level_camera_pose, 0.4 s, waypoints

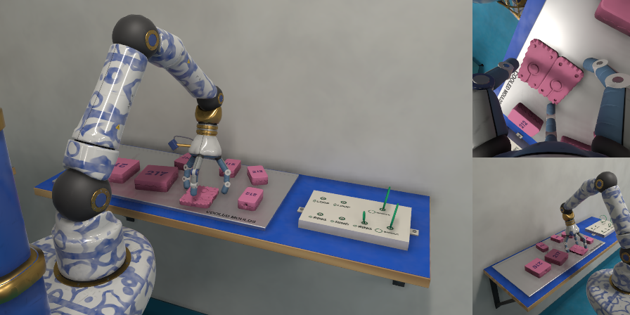R -96 558 1071, -10 94 -33, 25 34 91, 111, tips 0 -64 147, 55 31 147, -56 31 146. Base. Camera 584, 0 40 92, 100 0 0
R476640518490594467525534591111t500500500i500500500m500500500 B500500500

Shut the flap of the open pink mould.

R476640518490594467525535590100t500505500i496498500m507497500
